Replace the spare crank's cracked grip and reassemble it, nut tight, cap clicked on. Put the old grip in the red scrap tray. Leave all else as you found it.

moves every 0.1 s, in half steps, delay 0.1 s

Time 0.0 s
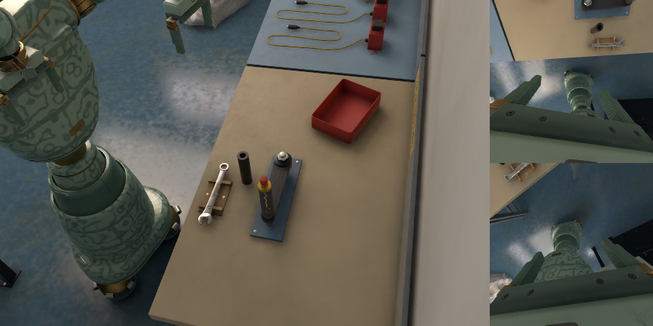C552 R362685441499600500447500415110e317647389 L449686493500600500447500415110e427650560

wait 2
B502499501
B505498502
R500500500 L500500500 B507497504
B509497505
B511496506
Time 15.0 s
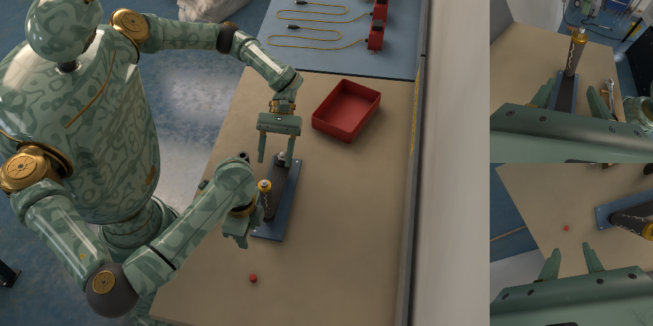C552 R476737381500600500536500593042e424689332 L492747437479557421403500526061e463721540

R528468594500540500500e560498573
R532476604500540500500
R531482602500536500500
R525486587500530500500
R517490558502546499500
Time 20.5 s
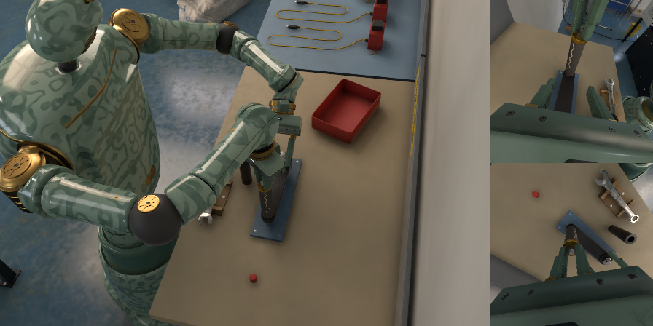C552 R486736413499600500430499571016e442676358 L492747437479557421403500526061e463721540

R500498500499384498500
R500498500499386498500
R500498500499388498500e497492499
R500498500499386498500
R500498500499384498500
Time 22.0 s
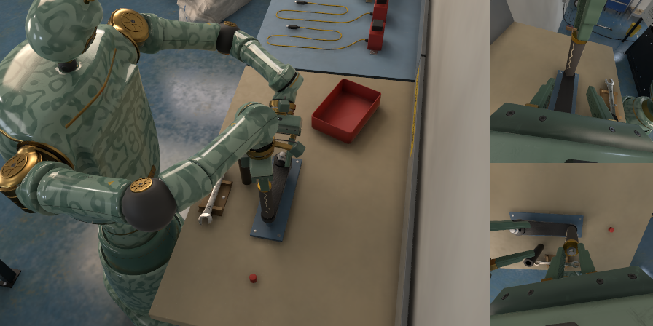C552 R486736413500600500500500400025e441668360 L492747437479557421403500526061e463721540

R499500498503606501500
R499498498503610501500
R497500499500612500500e502520495
R498500501500612500500
R498500501500612500500
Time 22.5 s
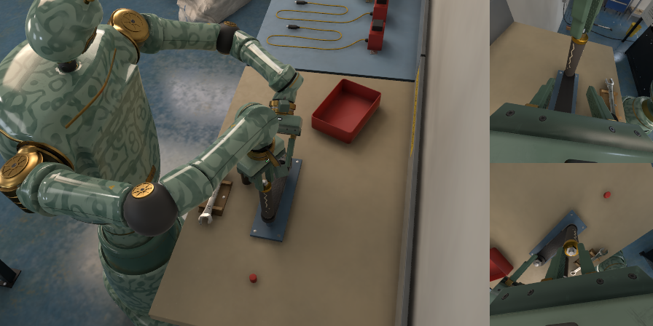C552 R486736413500600500422500437025e441671359 L492747437479557421403500526061e463721540

R500498500500610500500
R498498501502610499500
R498500501502610499500
R498500501501610502500
R500498500501610502500
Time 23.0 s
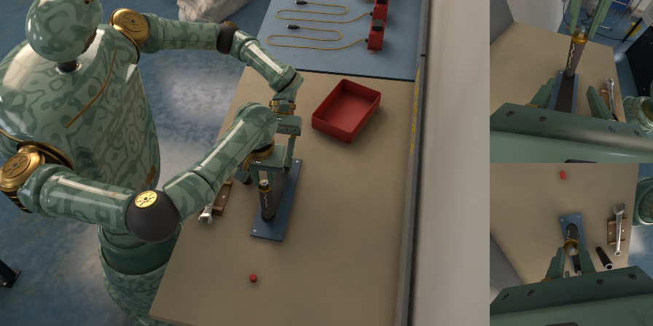C552 R486736413500600500406500533025e441675358 L492747437479557421403500526061e463721540

R498498501500610500500
R498500501500610500500
R500500500500612500500
R500500500502610499500
R497500499500610500500e501528497
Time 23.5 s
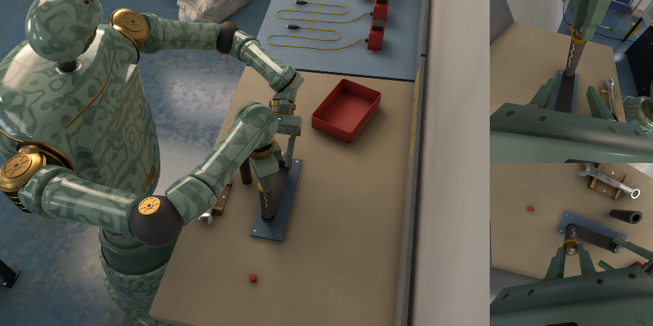C552 R486736413500600500477500597025e442679357 L492747437479557421403500526061e463721540

R497498499501610502500
R500500500501610502500
R500500500500610500500
R498498501500610500500
R498500501501610502500
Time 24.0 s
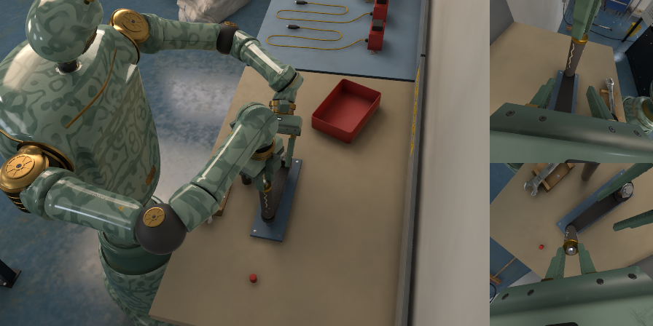C552 R486736413500600500570500571025e442685357 L492747437479557421403500526061e463721540

R498500501501610502500
R498500501500612500500
R498498501500610500500
R498500501501602502500e500530506
R500500500501566502500
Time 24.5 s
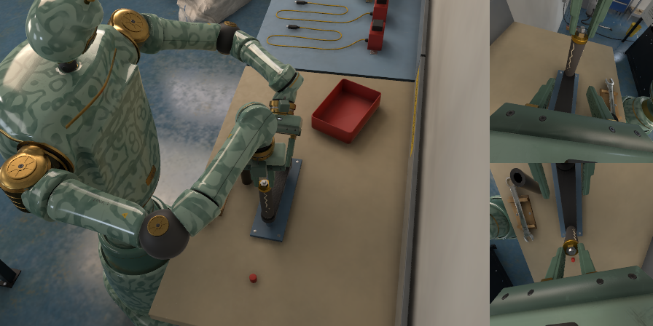C552 R486736413500600500598500479025e442691358 L492747437479557421403500526061e463721540

R500500500500524500500
hold
R497498499500498500475
hold
R500498500500500500500
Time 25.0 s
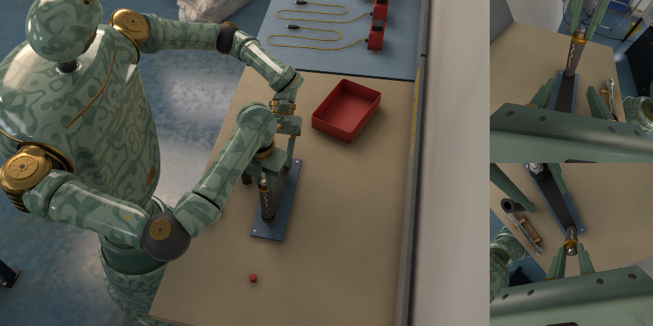C552 R486736413500600500588500452017e442694358 L492747437479557421403500526061e463721540

hold
R500498500499492498500
R500498500499456498500
R500498500499414498500
R500498500499394498500
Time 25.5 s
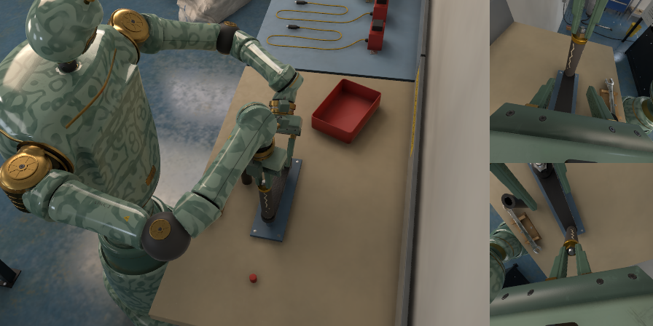C552 R486736414500600501593500464016e442693358 L492747437479557421403500526061e463721540

R500498500499392498500
R500498500499392498500
R500498500498390496500
R500498500498388496500
R500498500499388498500
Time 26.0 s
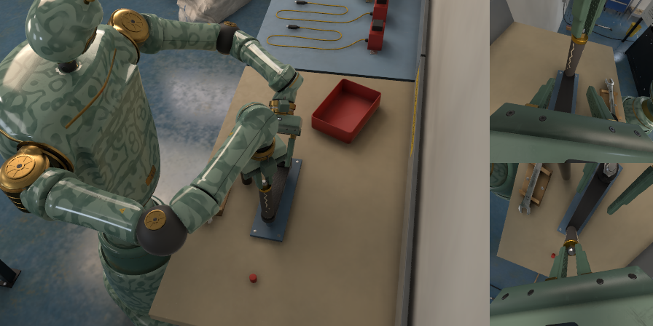C552 R486736413500600501582500557016e442686357 L492747437479557421403500526061e463721540

R500498500499390498500
R500498500499390498500
R500498500499388498500e497484499
R500498500499388498500
R500498500499390498500
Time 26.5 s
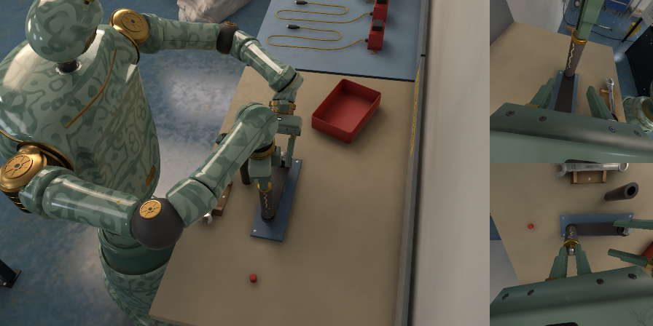C552 R486736413500600500495500600016e442680357 L492747437479557421403500526061e463721540

R500498500499390498500
R500498500499390498500
R500498500499390498500
R500498500499388498500
R500498500499390498500
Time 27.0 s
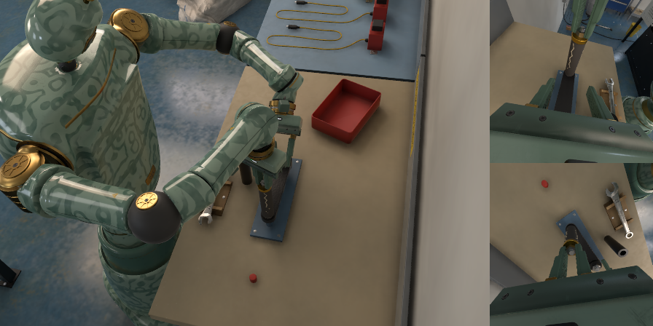C552 R486736413500600500413500549016e441675358 L492747437479557421403500526061e463721540

R500498500499390498500
R500498500499390498500
R500498500499388498500
R500498500499390498500e501496502
R500498500499390498500
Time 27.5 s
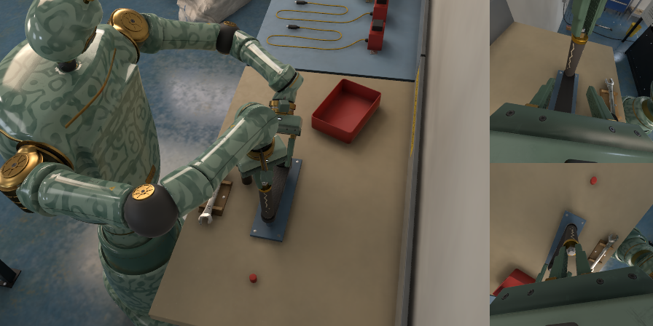C552 R486736413500600500412500453016e441671359 L492747437479557421403500526061e463721540

R500498500499390498500
R500498500499388498500
R500498500499396498500
R500498500499434498500
hold
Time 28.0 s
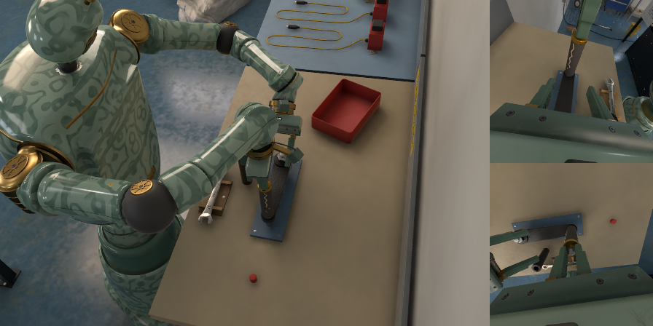C552 R486736413500600501491501400016e441668359 L492747437479557421403500526061e463722540

hold
hold
R500498500500500500510
R500498500500500500509
hold
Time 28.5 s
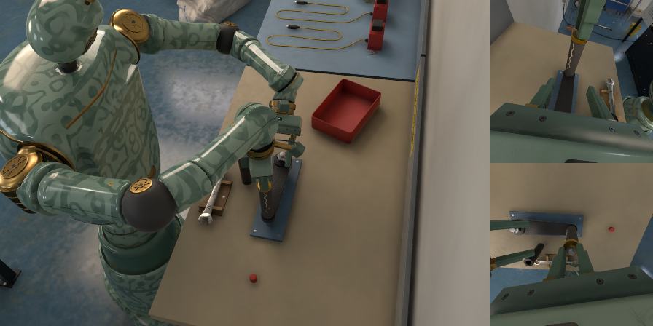C552 R486736413500600501502501400026e441668359 L492747437479557421403500526061e463722540

hold
R498500501500524500500
R500500500500566500500
R499500498500598500500
R499498498500608500500
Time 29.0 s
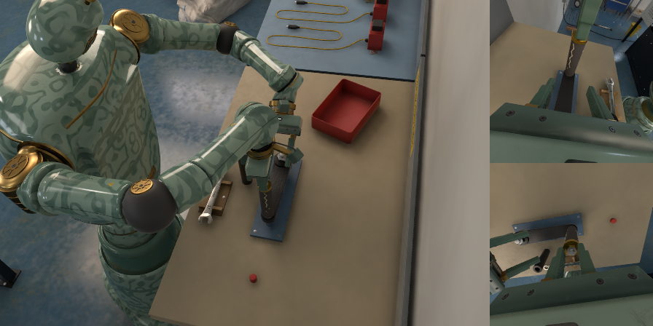C552 R486736413500600500471500404025e441669359 L492747437479557421403500526061e463722540

R498498501500610500500
R498498501500612500500
R498500501502612499500
R497500499503612501500
R498500501503612501500e503522497
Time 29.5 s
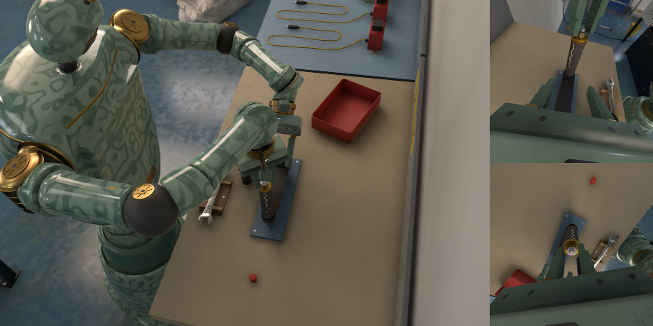C552 R486736413500600500404500473025e441671358 L492747437479557421403500526061e463722540

R500498500500610500500
R500500500500610500500
R498500501501610502500
R498500501501610502500
R498498501500612500500
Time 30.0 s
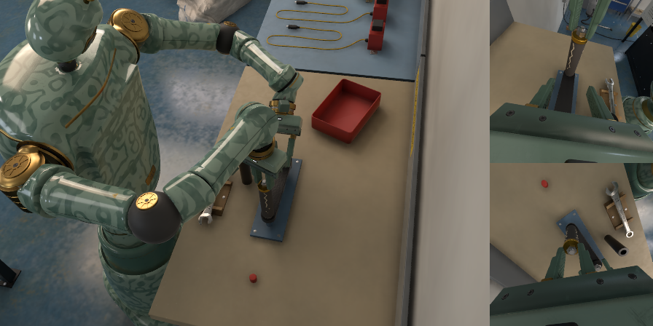C552 R486736413500600500426499567025e441675358 L492747437479557421403500526061e463721540

R500498500500610500500
R499500498500610500500
R497500499500610500500e501526497
R498500501500610500500
R498498501501610502500
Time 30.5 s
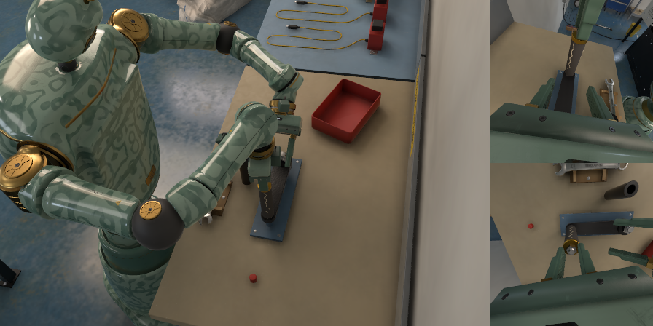C552 R486736413500600500517500599025e442680357 L492747437479557421403500526061e463721540

R498498501501610502500
R498500501500610500500
R500500500500610500500
R500500500500610500500
R500498500501610502500
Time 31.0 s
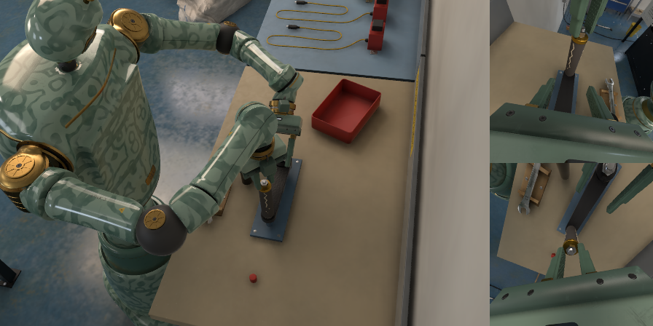C552 R486736413500600500592500538025e442686357 L492747437479557421403500526061e463721540

R498500501501610502500
R497500499500610500500e499534503
R497500499500586500500
R498500501500544500500
hold
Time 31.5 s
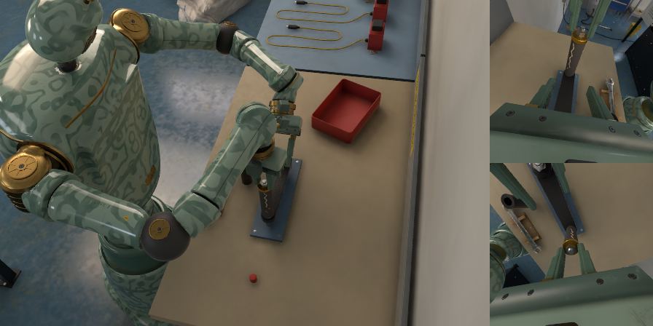C552 R486736413500600500588500453025e442693358 L492747437479557421403500526061e463721540

hold
R498498501500500500475
hold
hold
hold
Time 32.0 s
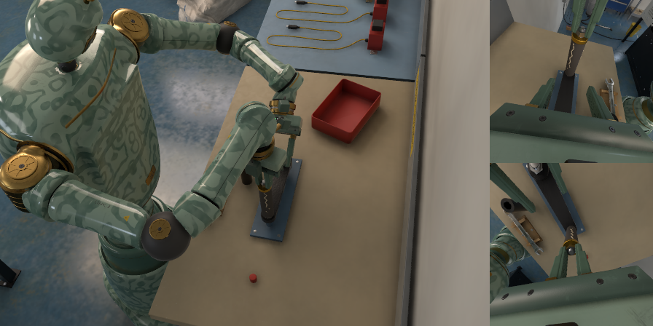C552 R486736413500600500587500451016e442693358 L492747437479557421403500526061e463721540

R500498500500476500500
R500498500500432500500
R500498500500400500500
R500498500499392498500
R500498500499392498500
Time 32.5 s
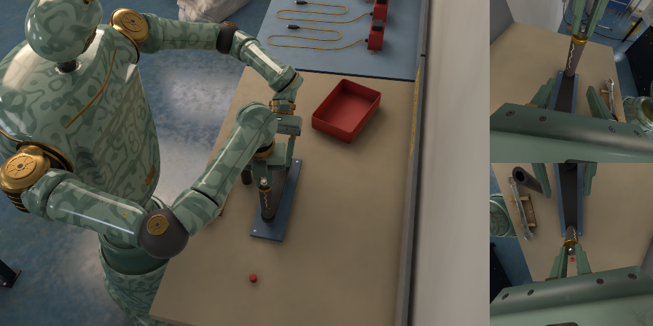C552 R486736413500600500600500501016e442690358 L492747437479557421403500526061e463721540

R500498500499390498500
R500498500499388498500
R500498500499390498500
R500498500499388498500
R500498500499388498500
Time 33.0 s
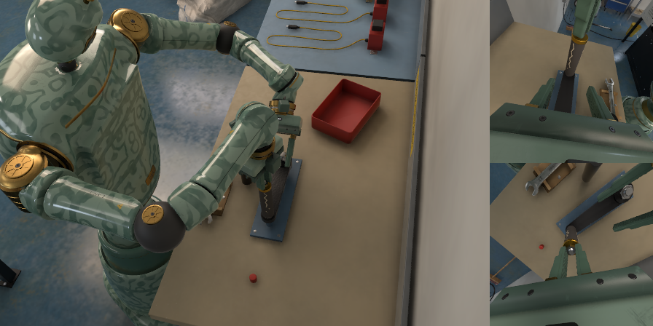C552 R486736413499600500553500585016e442683357 L492747437479557421403500526061e463721540

R500498500499388498500
R500498500501390497500
R500498500501390497500e497486497
R500498500499390498500
R500498500499392498500
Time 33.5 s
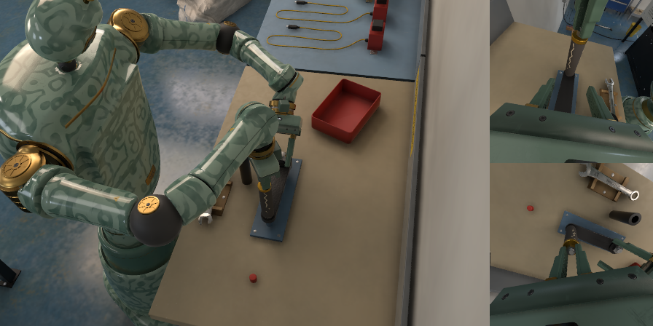C552 R486736413500600500456499590016e441677357 L492747437479557421403500526061e463721540

R500498500499390498500
R500498500499390498500
R500498500499388498500
R500498500499390498500
R500498500499390498500
